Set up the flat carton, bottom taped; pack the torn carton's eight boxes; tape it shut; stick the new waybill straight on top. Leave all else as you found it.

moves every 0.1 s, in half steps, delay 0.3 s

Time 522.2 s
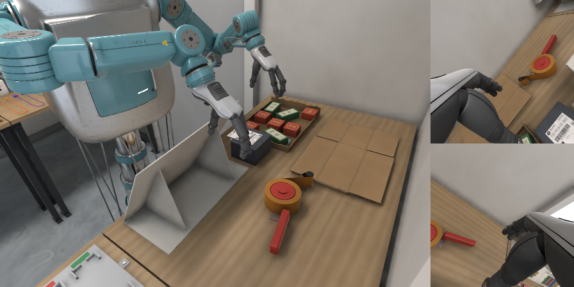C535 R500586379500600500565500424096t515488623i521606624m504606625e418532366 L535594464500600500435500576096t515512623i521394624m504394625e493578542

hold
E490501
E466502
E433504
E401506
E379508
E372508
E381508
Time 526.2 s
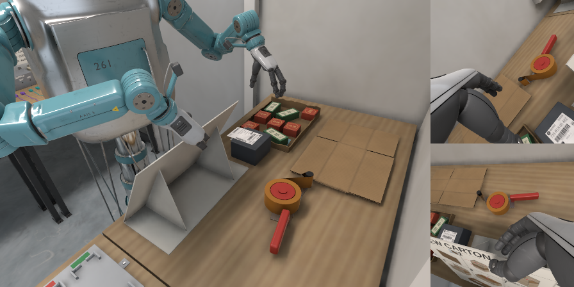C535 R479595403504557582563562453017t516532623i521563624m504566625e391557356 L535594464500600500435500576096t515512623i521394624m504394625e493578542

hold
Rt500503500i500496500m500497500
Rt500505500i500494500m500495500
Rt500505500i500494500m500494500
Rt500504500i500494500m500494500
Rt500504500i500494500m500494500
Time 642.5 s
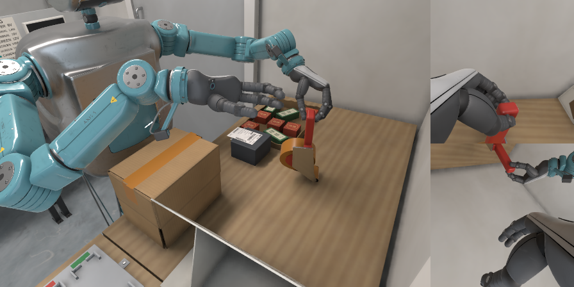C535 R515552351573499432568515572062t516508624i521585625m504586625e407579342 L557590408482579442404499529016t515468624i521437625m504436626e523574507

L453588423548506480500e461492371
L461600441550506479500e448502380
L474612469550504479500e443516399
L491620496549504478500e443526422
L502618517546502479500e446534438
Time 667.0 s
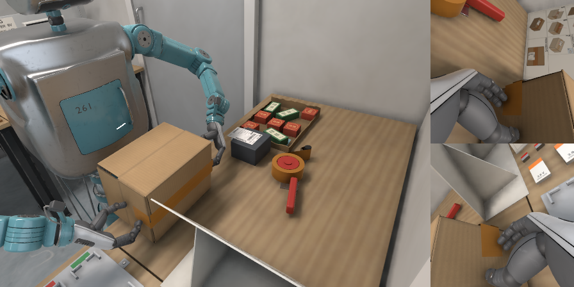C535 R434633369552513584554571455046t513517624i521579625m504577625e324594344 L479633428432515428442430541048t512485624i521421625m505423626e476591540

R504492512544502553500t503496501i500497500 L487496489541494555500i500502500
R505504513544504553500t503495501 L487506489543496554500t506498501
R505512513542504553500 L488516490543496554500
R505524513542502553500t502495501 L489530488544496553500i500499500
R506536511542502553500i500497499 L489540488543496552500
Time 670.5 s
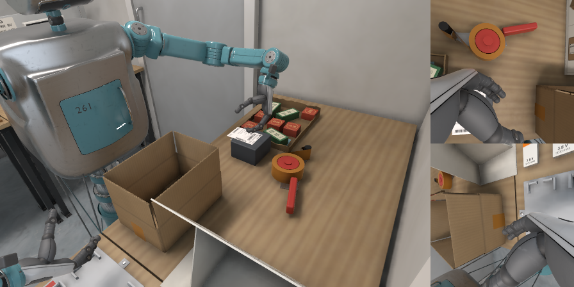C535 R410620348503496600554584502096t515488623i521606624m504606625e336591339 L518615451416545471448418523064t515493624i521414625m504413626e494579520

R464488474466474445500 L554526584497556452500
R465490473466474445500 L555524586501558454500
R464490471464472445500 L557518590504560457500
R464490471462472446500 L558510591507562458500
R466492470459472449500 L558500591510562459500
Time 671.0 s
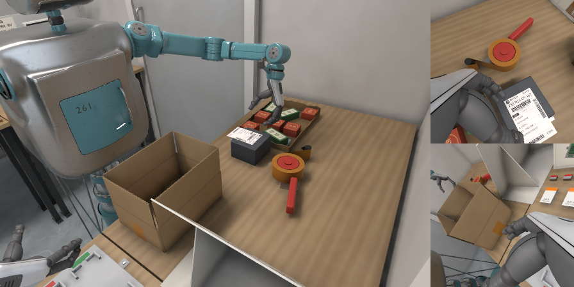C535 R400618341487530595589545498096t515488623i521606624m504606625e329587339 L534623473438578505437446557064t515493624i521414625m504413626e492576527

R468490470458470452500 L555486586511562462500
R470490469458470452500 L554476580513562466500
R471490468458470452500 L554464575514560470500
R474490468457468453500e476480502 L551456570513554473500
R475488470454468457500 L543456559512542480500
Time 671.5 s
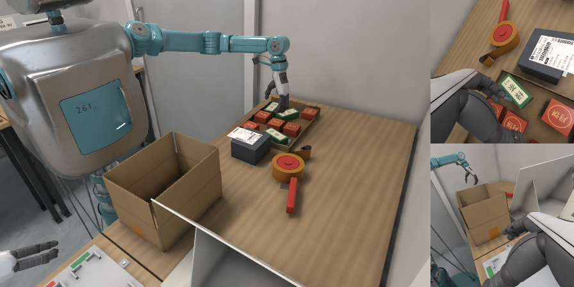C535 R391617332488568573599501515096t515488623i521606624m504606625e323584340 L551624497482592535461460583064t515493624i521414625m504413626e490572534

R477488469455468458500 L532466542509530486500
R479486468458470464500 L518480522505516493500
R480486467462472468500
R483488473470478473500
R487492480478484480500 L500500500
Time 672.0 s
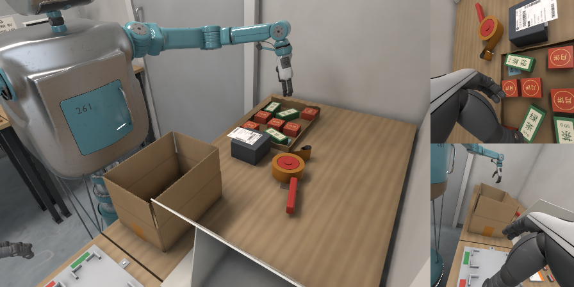C535 R385615322505592539585475547096t515488623i521606624m504606625e316579340 L563614513515588544487457589064t515493624i521414625m504413626e490567536

R494496489488490490500
R498498496
hold
R500500500500500500500
hold
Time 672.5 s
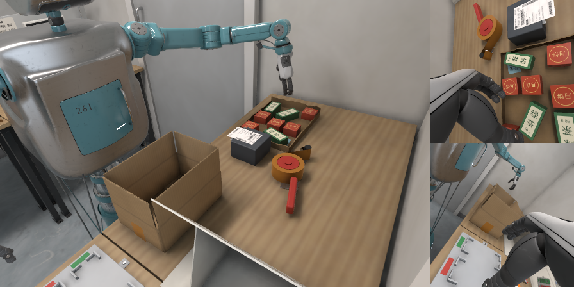C535 R382613316518596520571473565096t515488623i521606624m504606625e314577341 L563613513515588545487457589064t515493624i521414625m504413626e490567536

B500501501
B504509505
B509523511
B513537518
L507508505 B515544522
B515542521
B511531515
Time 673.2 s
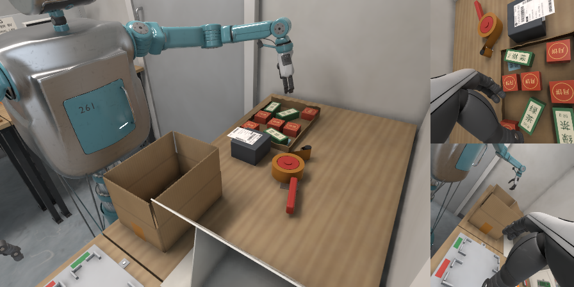C535 R388613318518596521570473566096t515488623i521606624m504606625e320577342 L566612518515588545486456589064t515493624i521414625m504413626e493567540

B505515507
hold
hold
hold
hold
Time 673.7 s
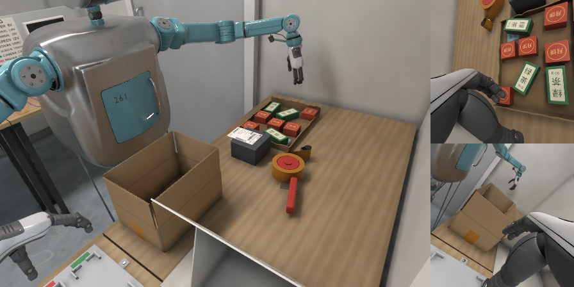C535 R415612330516596522566474570096t515488623i521606624m504606625e344577349 L580614541511588546480457588064t515493624i521414625m504413626e504567557

hold
hold
hold
hold
hold
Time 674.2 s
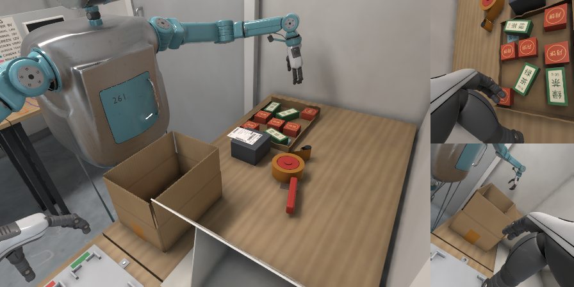C535 R413612330516596522566473570096t515488623i521606624m504606625e343577349 L579613540512588546480457588064t515493624i521414625m504413626e504567557

Le499492503
Le500482504
Le501476506
hold
Le500480504
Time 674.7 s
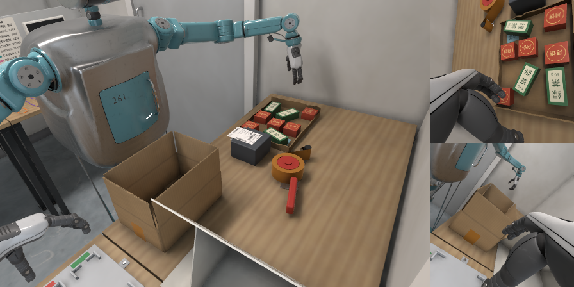C535 R413613330516596522566473570096t515488623i521606624m504606625e343577349 L579613540512588546480457588064t515493624i521414625m504413626e504566557

hold
Le499480503
Le501478502
hold
Le501480502
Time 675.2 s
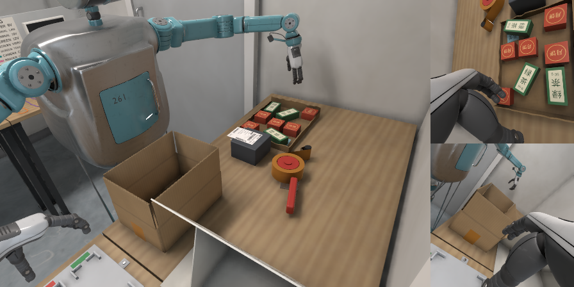C535 R413612330516596522566473570096t515488623i521606624m504606625e343577349 L579613540512588546480457588064t515493624i521414625m504413626e504561558

hold
Le500484500
Le502484499
Le502478499
hold
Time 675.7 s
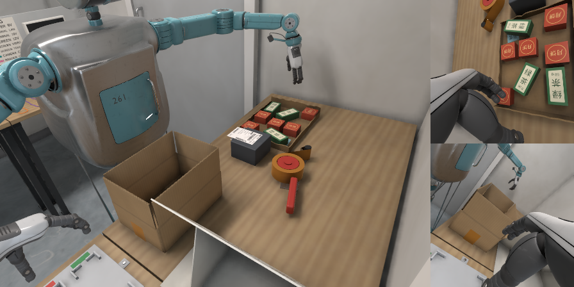C535 R413613330516596522566473570096t515488623i521606624m504606625e343577349 L579613540512588546480457588064t515493624i521414625m504413626e504556558

Le502484499
Le503478497
Re500498500 Le502476495
Re499500498 Le502478495
Le499480494
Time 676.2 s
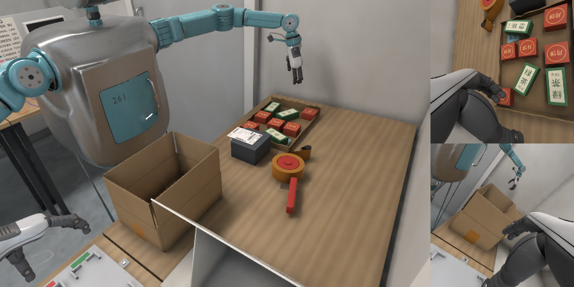C535 R413612330516596522566473570096t515488623i521606624m504606625e343577349 L579613540512588546481457588064t515493624i521414625m504413626e504552558

hold
hold
hold
hold
R503500501 L486512482504490505500t500495500i500504500m500504500
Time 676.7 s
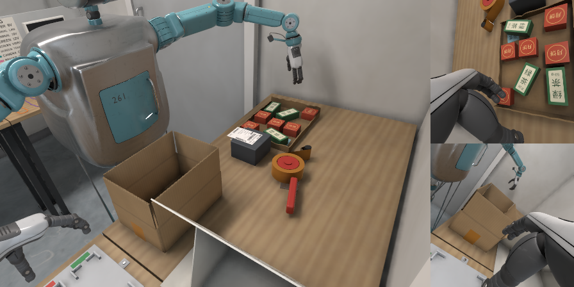C535 R413612330516596522566473570096t515488623i521606624m504606625e343576349 L579613540512588546480457588064t515493624i521414625m504413626e504547557

R506498504498500501500 L471526463508480509500i500505500m500505500
R509498505 L459538442515466513500t500498500i500501500m500501500e512508484
R508498503e500504500 L451546428519450513500t500491500i500505500m500503500e519518474
R511496504498500501500 L443554414522436506500t500498500i500501500e521524469
R509494505 L436556404523428497500t500493500i500505500m500504500e523524462
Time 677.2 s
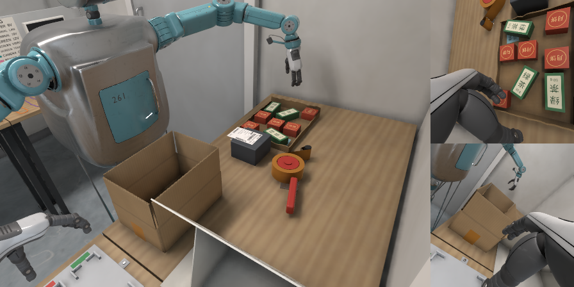C535 R414612330516596521566473570096t515488623i521606624m504606625e343577349 L576616536506587549476453585058t515490624i521417625m505416626e505547556

R510498507499502503500 L437556401514422483500t500503500i500499500m500501500e521528464
R511498506497502503500 L445550400503418468500e516528471
R512500508496500502500 L455542406493416459500e512528477
R512496508496500502500 L464530413482418453500e509520481
R511494506 L474516426472420451500
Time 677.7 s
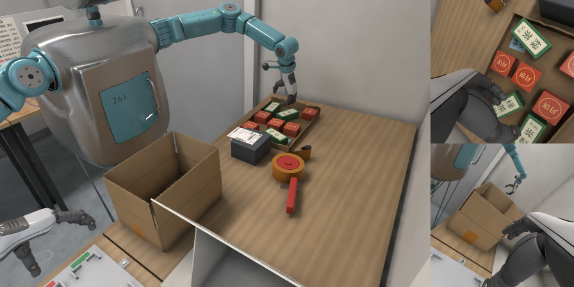C535 R416611331515597520567475570096t515488623i521606624m504606625e344577349 L560629514473578557436441550049t515484624i521421626m505420626e511552547

R511496506498500501500 L481506436466424452500
R511498506496500502500 L487496451460426454500
R511496506 L491488460457430458500
R510496507 L497486473459438461500
R509498505498500501500 L498490481462448469500
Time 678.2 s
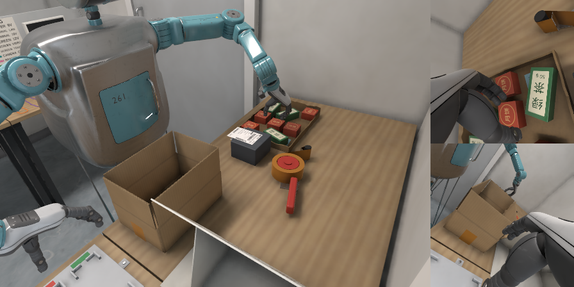C535 R419611333513598517567478571096t515488623i521606624m504606625e345577348 L551637491479595522402479494054t515488624i521419626m505419626e513558543

R509498505 L500508489472462477500e501510497
R509498505 L499528494484478488500
L500526496493490494500
R503500501499500503500
L500502500
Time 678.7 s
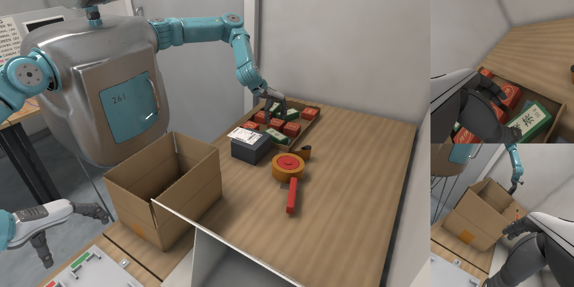C535 R422610334512598515567481571096t515488623i521606624m504606625e346578348 L551635483508599485414500449054t515488624i521419626m505419626e512561544

R500500500500500500500
hold
hold
L500514500
L500532500
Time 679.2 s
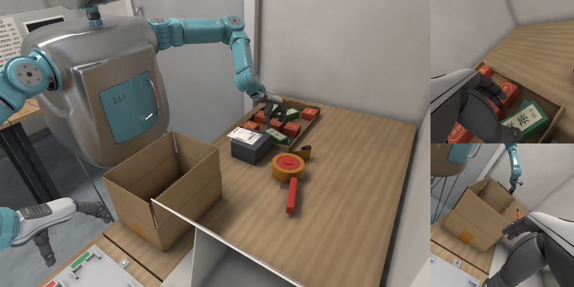C535 R423610335511598515568482571096t515488623i521606624m504606625e347578348 L551638482512598482416500445054t515488624i521419626m505419626e513563543

L497550499
L497558499
L498554501
L501540502
L500524500e502504490
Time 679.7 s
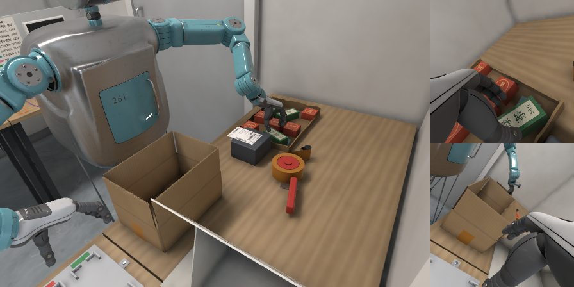C535 R423610335511598515568481571096t515488623i521606624m504606625e347578348 L551644482511598483416500445054t515488624i521419626m505419626e513565541

hold
hold
hold
Lt500499500i500501500m500502500
L500500500t500495500i500505500m500506500
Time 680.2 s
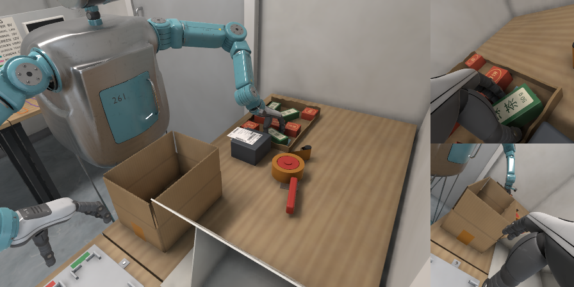C535 R423610335511598515568481571096t515488623i521606624m504606625e347578348 L551653482511598482416500445054t515488624i521419626m505419626e514569538

hold
Lt500495500i500505500m500506500
Lt500496500i500505500m500506500
Lt500501500i500505500m500501499
Lt500499500i500501500m500502499
Lt500493499i500503499m500503499
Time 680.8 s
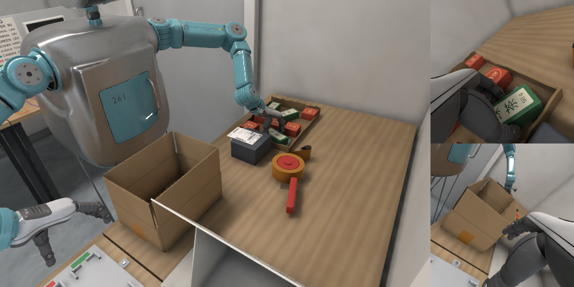C535 R423610335511598515568481571096t515488623i521606624m504606625e347578348 L551653482511598483416500445045t515484624i521424626m505425626e513569538

Lt501486498i500506499m500505499
Lt501482497i500510498m500506499
hold
L500486500i500510498m500507498
L500466500
L501440493498504501500
L502420484494508501500
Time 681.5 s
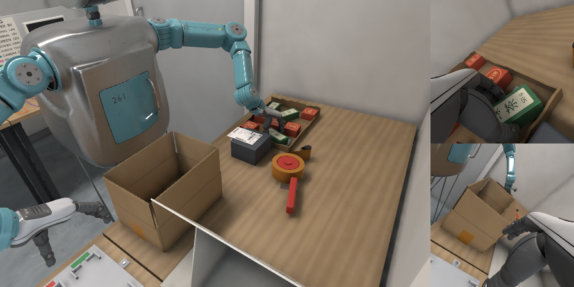C535 R423610335511598515568481571096t515488623i521606624m504606625e347578348 L550653482511598483416500445041t515482624i521427625m505426626e514569538

L503406457485522500500
L505398426476536500500e494462522
L504394404468546501500e496462515
L502390394466548502500e498466510
L495388393462550503500e499472503
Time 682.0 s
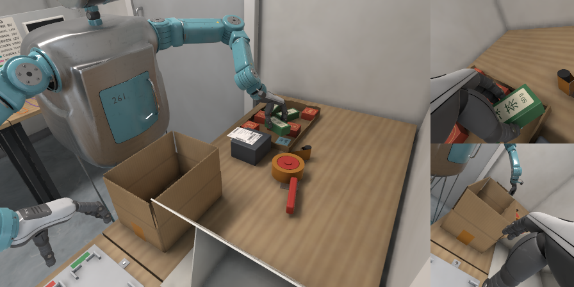C535 R423610335511598515568481571096t515488623i521606624m504606625e347578348 L551634475509596474411496455040t515482624i521427625m505427625e512563544

L484388394460552504500
L469390395458554508500
L457394397456554510500
L442396399455554511500
L428402405455556511500
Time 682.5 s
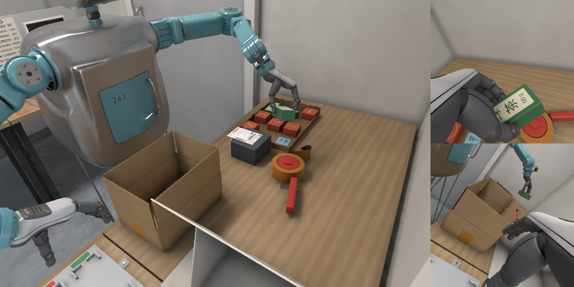C535 R423610335511598515568481571096t515488623i521606624m504606625e347578348 L548605447487582445401486502040t515482624i521427625m505427625e512554545

L411410412454560514500
L399420420450562515500
L386432430447564514500
L373446440448566512500
L362466454447570508500
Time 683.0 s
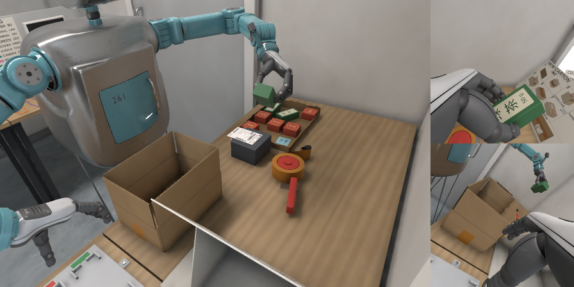C535 R423610335511598515568481571096t515488623i521606624m504606625e347578348 L528578422447554434418488556040t515482624i521427625m505427625e514553539

L355486468445574504500e490618413
L357514478447576495500e478614400
L360538485449576483500e465606384
L368564484454574470500e458582379
L379584479460568454500
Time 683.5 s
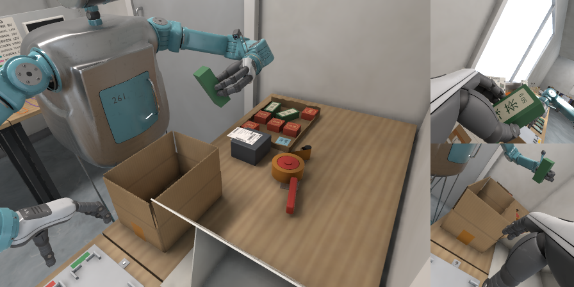C535 R423610335511598515568482571096t515488623i521606624m504606625e347578348 L491567410410525463468521592040t515482624i521427625m505427625e516575522

L396594467471556439500
L411594456480544426500
L422578447491528419500e494434411
L433556442498512416500e500408419
L440534443503498422500
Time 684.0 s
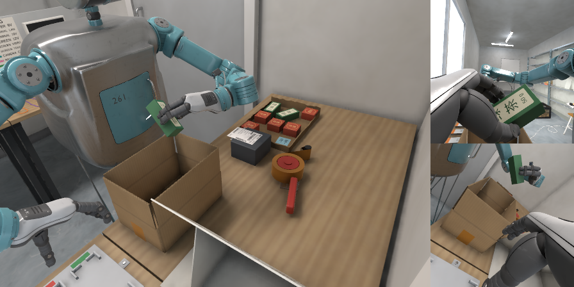C535 R423610335511598515568482571096t515488623i521606624m504606625e347578348 L460588405417555506538548579040t515482624i521427625m505427625e507591492

L443520444505488432500
L450510450505486447500
L460504459503488462500e470426446
L476500476501490478500e479446468
L492498491
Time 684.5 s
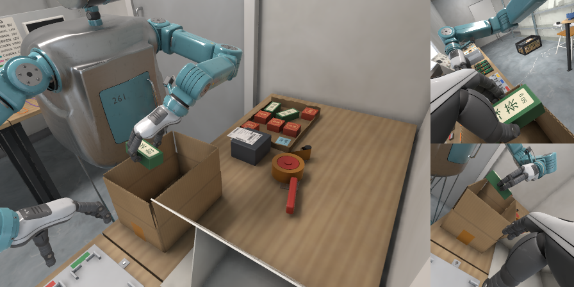C535 R423610335511598515568482571096t515488623i521606624m504606625e347578348 L445601391471595512564510576040t515482624i521427625m505427625e504570470

Lt502483497i499510498m500506499
hold
hold
hold
L498500501
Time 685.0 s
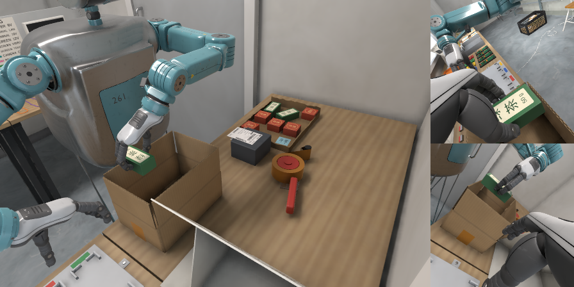C535 R423610335511598515568481571096t515488623i521606624m504606625e347578348 L442602387484598512561500579040t515482624i521427625m504427625e499559462

L497500499
L497500499
hold
hold
L498520501500502500500
L496546502500504500500
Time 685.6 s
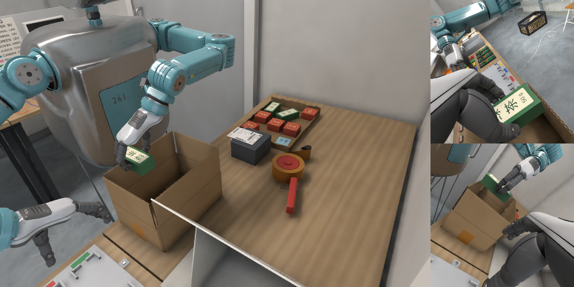C535 R423610335511598515568481571096t515488623i521606624m504606625e347578348 L441602387483598512561501580040t516482624i521427625m504427626e499559462

L496572502
L500588500
L500604500e489552500
L500618500e484562503
L495618504e477578508
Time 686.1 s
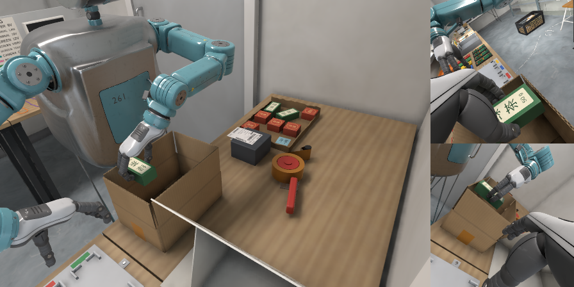C535 R423610335511598515568481571096t515488623i521606624m504606625e347578348 L441613387483598513562500578040t516482624i521427625m504427626e498565462

L492608508e474578509
L493590505e473564508
L496574502e473556508
L498554501e478542505
L500536500e486524502
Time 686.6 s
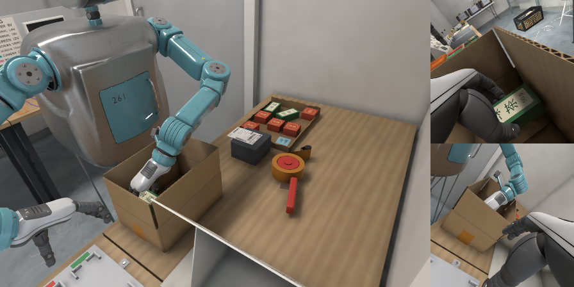C535 R423610335511598515568481571096t515488623i521606624m504606625e347578348 L440642388483598513562500578040t516482624i521427625m504427626e493583463

L500518500e494510501
hold
Lt500483497
hold
hold
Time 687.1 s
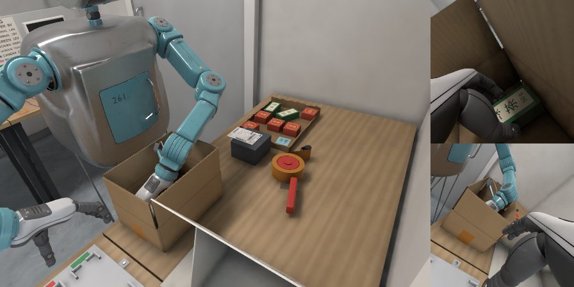C535 R423610335511598515568481571096t515488623i521606624m504606625e347578348 L439653388483598513562500578040t516482624i521427625m504427626e489592465

hold
hold
L503500501
hold
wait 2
Lt500492499i500505499m500503499
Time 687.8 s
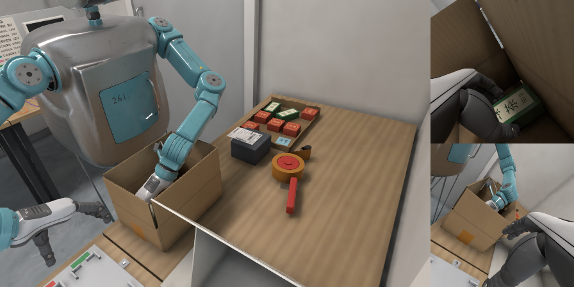C535 R423610335511598515568481571096t515488623i521606624m504606625e347578348 L439653388484598512562501578040t515482624i521427625m504427626e489592465

Lt501500500i500501500m500501500
Lt500501500i500499500m500499500
Lt500501500i500498500m500498500
Lt500501500i500498500m500497500
Lt500502500i500497500m500497500
Lt500505500i500494500m500494500
Lt500504500i500495500
Lt500501500
hold
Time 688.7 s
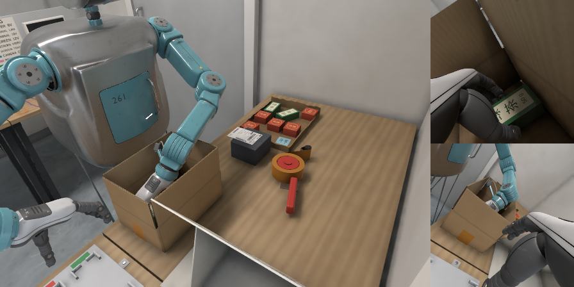C535 R423610335511598515568481571096t515488623i521606624m504606625e347578348 L440653388484598512562501578047t515485624i521424625m504423626e489592465

L500486500
L500462500
L500434500
L500410500
L499384498
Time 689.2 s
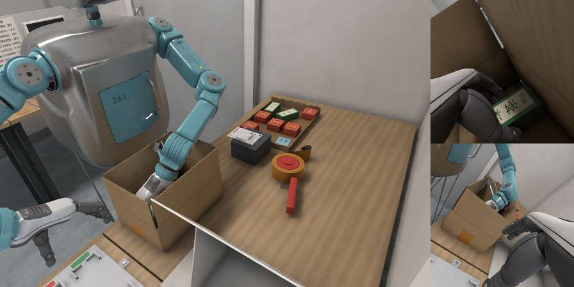C535 R423610335511598515568481571096t515488623i521606624m504606625e347578348 L439652388483598512562501578054t515488624i521419625m504419626e489592465

L500360500e529420487
L508350499501498502500m500500499e531408491
L524352496498490505500e530418504
L561382489488472518500e543458538
L611428480477448532500e560504581
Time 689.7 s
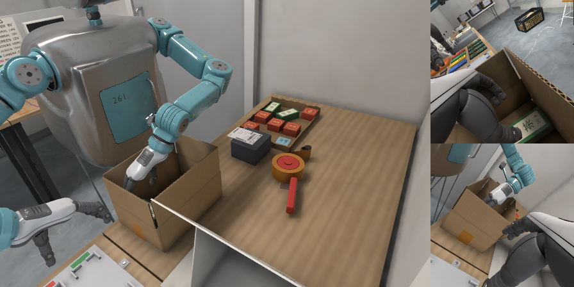C535 R423610335511598515568481571096t515488623i521606624m504606625e347578348 L439630388484598512562501579054t515488624i521419625m504419626e496578464

L648464479470430541500
L662480486469426544500
L662488501470430541500
L660494517473436538500
L661500534474440535500
